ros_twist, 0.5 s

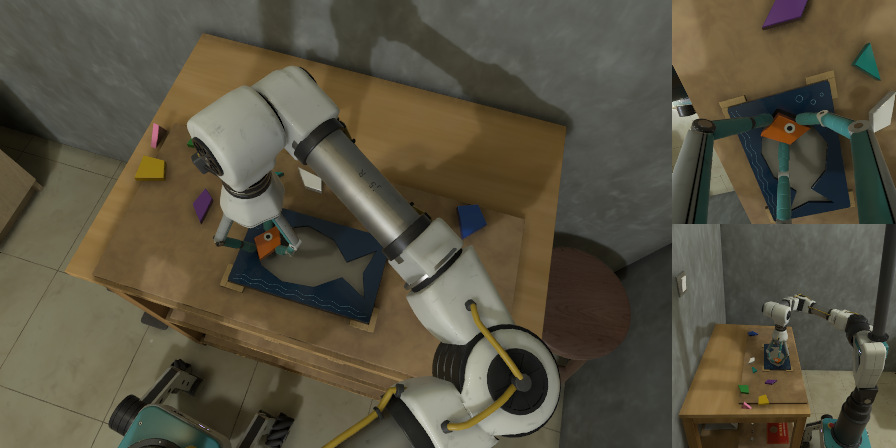R 492 -84 50, 0 1 -100, 80 -59 -1, 36, tips 0 -23 199, 21 13 199, -22 13 199. Base. Camera 292 -288 734, 37 15 -92, 44 -90 3

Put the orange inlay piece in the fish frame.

twist: {linear: {x: -0.001, y: 0.002, z: -0.015}, angular: {x: -0.02, y: 0.00, z: 0.05}}
gripper: {position: 0.021}
thumb: {thumb_x: 0.000, thumb_y: 0.000, thumb_z: 0.000}
index: {index_x: 0.000, index_y: 0.000, index_z: 0.000}
middle: {middle_x: 0.000, middle_y: 0.000, middle_z: 0.000}
cmd_vel: {linear: {x: 0.000, y: 0.000}, angular: {z: 0.000}}
